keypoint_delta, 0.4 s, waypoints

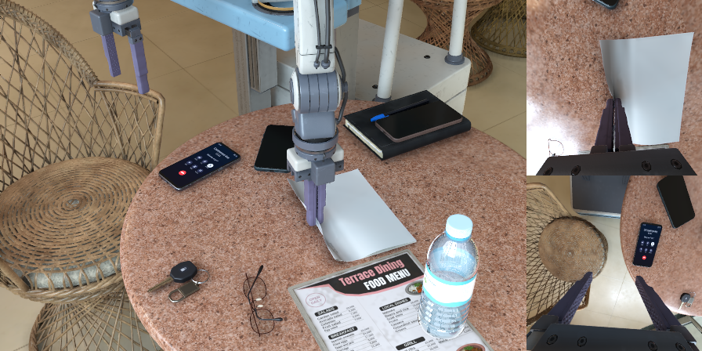R -265 558 1021, 0 100 0, 68 0 -73, 80. L 54 718 813, 0 100 0, 94 0 34, 2. Camera 733, -3 61 79, 100 4 0

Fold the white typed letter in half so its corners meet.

R500500500 L500500500543500515457500484
